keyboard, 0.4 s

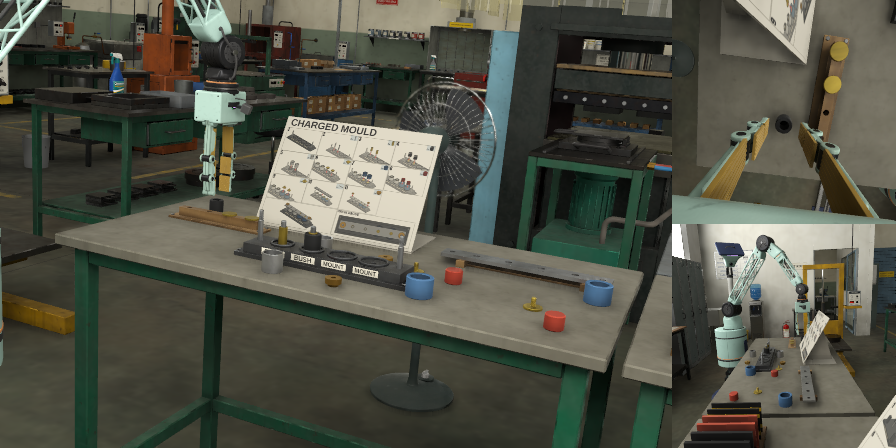R -280 400 2048, 0 100 -1, -44 -1 -90, 61. Base. Camera 481, 2 23 97, 100 -8 0

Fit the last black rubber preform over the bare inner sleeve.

> f3 w1
